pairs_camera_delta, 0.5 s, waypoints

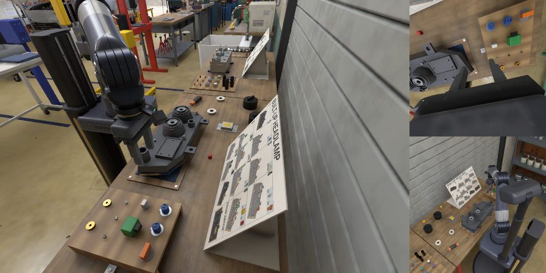R -162 42 511, 3 78 63, -25 61 -75, 51. Base. Camera 1417, -3 -78 -63

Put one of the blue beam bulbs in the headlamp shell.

position x=+47 y=+118 z=-5 rotation rx=-0.3 ry=+0.6 rz=-0.1 grip=-15 | base forward=+0 left=+0 turn_left=+0.0
